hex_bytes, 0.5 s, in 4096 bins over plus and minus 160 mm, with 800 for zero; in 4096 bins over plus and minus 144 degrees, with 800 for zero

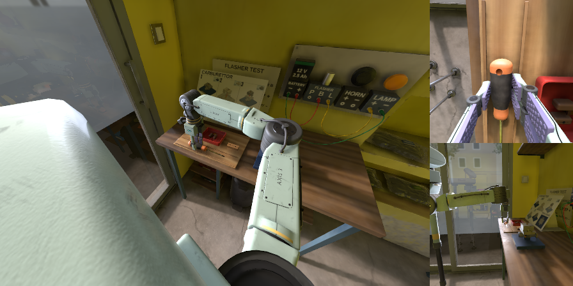R -94 518 531, 0 100 0, 43 0 90, 33. Base. Camera 1351, 0 69 72, 100 0 0

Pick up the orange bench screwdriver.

7E58485BB7FE82D800CB6800800800
